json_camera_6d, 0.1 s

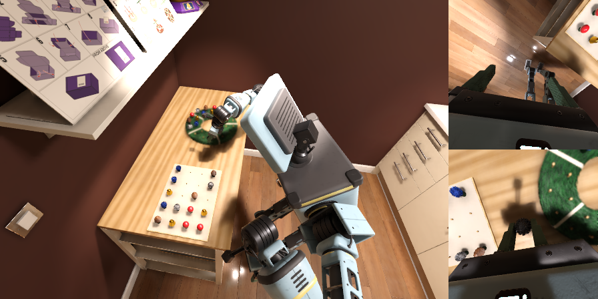R -87 -69 1267, -36 57 74, 23 -71 67, 30. L 82 352 677, -3 68 73, -18 -73 66, 110. Base. Camera 1837, 3 -68 -73
{"right": {"position": [-0.087, -0.069, 1.267], "rotation": [-0.904, -0.410, -0.121, 0.233, -0.709, 0.666], "gripper": 0.030}, "left": {"position": [0.082, 0.352, 0.677], "rotation": [-0.983, 0.109, -0.146, -0.179, -0.727, 0.663], "gripper": 0.110}, "base": [0.000, 0.000, 0.000]}

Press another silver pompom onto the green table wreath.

{"right": {"position": [-0.076, -0.109, 1.305], "rotation": [-0.874, -0.485, -0.044, 0.345, -0.681, 0.646], "gripper": 0.000}, "left": {"position": [0.082, 0.352, 0.677], "rotation": [-0.983, 0.109, -0.146, -0.179, -0.726, 0.664], "gripper": 0.110}, "base": [0.000, 0.000, 0.000]}
